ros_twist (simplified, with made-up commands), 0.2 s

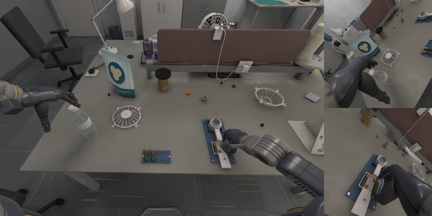R 397 -285 50, 0 0 -100, 100 -1 0, 29, tips 14 17 124, 15 77 125, 6 45 63, -10 43 56, -22 42 51. L 407 338 254, 0 0 -100, -91 42 0, 96, tips 15 12 123, 21 -106 124, 4 -106 125, -13 -107 122, -28 -104 102. Base. Head 0 48. Camera 110 0 625, 67 0 -74, 0 -100 0

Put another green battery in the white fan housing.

right_twist: {linear: {x: 0.000, y: -0.001, z: -0.008}, angular: {x: 0.00, y: 0.00, z: 0.00}}
right_gripper: {position: 0.013}
right_thumb: {thumb_x: 0.000, thumb_y: 0.000, thumb_z: 0.000}
right_index: {index_x: 0.000, index_y: 0.000, index_z: 0.000}
right_middle: {middle_x: 0.000, middle_y: 0.000, middle_z: 0.000}
right_ring: {ring_x: 0.000, ring_y: 0.000, ring_z: 0.000}
right_little: {little_x: 0.000, little_y: 0.000, little_z: 0.000}
left_twist: {linear: {x: 0.002, y: 0.001, z: -0.001}, angular: {x: 0.00, y: 0.00, z: 0.00}}
left_gripper: {position: 0.096}
left_thumb: {thumb_x: 0.000, thumb_y: 0.000, thumb_z: 0.000}
left_index: {index_x: 0.000, index_y: 0.000, index_z: 0.000}
left_middle: {middle_x: 0.000, middle_y: 0.000, middle_z: 0.000}
left_ring: {ring_x: 0.000, ring_y: 0.000, ring_z: 0.000}
left_little: {little_x: 0.000, little_y: 0.000, little_z: 0.000}
cmd_vel: {linear: {x: 0.000, y: 0.000}, angular: {z: 0.00}}
head: {pan: 0.00, tilt: 0.00}
